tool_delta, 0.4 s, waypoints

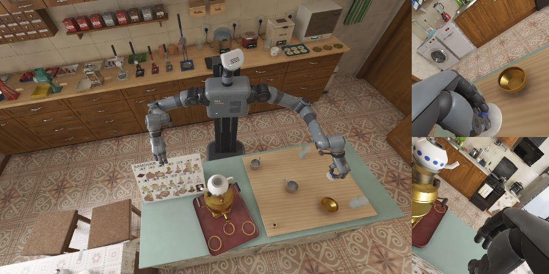R -300 894 534, 3 98 -18, 16 -18 -97, 28, tips 17 25 123, 26 69 125, 6 69 124, -13 40 66. L 668 1072 486, 1 100 -1, -44 1 90, 6, tips 17 -34 123, 24 -56 124, 6 -57 125, -13 -42 57. Base. Camera 1238, -6 80 60, 100 8 0

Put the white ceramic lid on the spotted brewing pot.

R500500500500500500499t500500500i500499500m500500500r500500499 L612533447499501521494t501484495i499507497m500510495r500500501 B500500500
